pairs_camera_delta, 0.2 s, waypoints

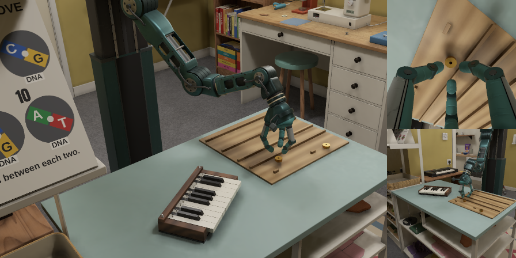R 283 60 1492, 6 88 47, -61 -34 71, 31, tips 0 -24 153, 21 12 153, -21 12 153. Base. Camera 836, -6 -88 -47

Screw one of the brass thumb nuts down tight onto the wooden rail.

position x=+1 y=+10 z=+4 rotation rx=+0.0 ry=+0.5 rz=-0.2 grip=+1 thumb thumb_x=+0 thumb_y=+0 thumb_z=+0 index index_x=+0 index_y=+0 index_z=+0 middle middle_x=+0 middle_y=+0 middle_z=+0
